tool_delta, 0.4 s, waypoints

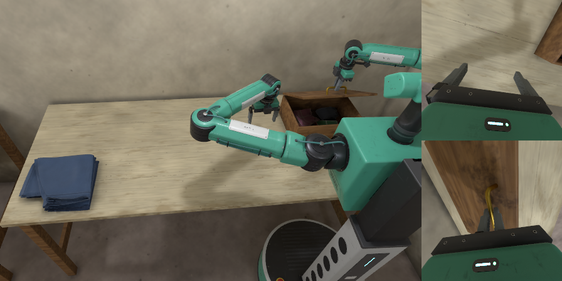R 663 868 1176, -1 100 0, 12 0 -99, 10. L 275 937 996, 0 100 0, 98 0 18, 110. Base. Camera 1169, 3 74 67, 100 -3 0

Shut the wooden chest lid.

R501549571500500500497 L500500500 B500500500
